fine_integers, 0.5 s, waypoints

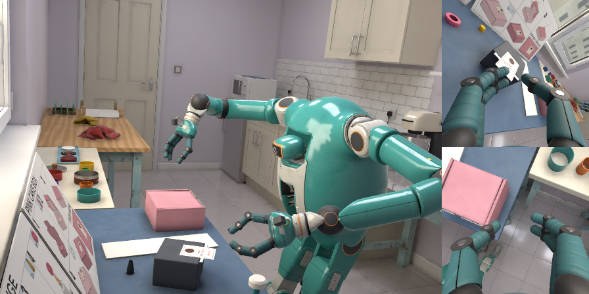R 507 -211 176, 42 20 -88, 43 -90 0, 50, tips 0 -34 146, 12 34 147, -12 34 147. L 492 386 124, 87 -39 -31, -6 -70 71, 20, tips 0 18 145, 12 -18 146, -12 -18 147. Base. Camera 894 1283 560, -35 -91 -21, -94 34 9
50707,-21083,17625,-28733,-6552,-7142,5002,0,-3361,14565,1152,3353,14653,-1151,3350,14659,49170,38644,12449,20500,4413,12283,1963,0,1844,14513,1151,-1825,14645,-1152,-1833,14651,0,0,0

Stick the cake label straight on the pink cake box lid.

50740,-21094,17654,-28731,-6558,-7143,3851,0,-2932,14544,1151,3071,14656,-1152,2968,14661,50106,38356,10135,18615,7724,9977,2029,0,1929,14555,1151,-1777,14647,-1151,-1780,14694,-6,-35,9
